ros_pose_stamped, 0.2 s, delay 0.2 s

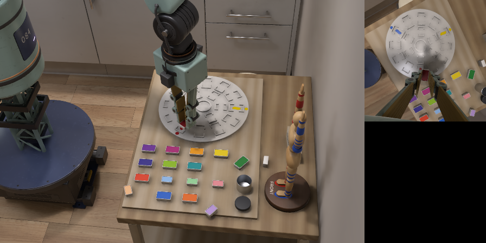R 717 -290 78, 1 -1 -100, 80 -60 2, 23. Camera 903 -1215 1129, -14 65 -75, 99 14 -6
pose: {position: {x: 0.7173, y: -0.2896, z: 0.0780}, orientation: {x: 0.893, y: 0.450, z: 0.004, w: 0.009}}
gripper: {position: 0.0230}

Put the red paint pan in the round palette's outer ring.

pose: {position: {x: 0.7039, y: -0.2746, z: 0.0616}, orientation: {x: 0.866, y: 0.500, z: 0.000, w: 0.001}}
gripper: {position: 0.0174}
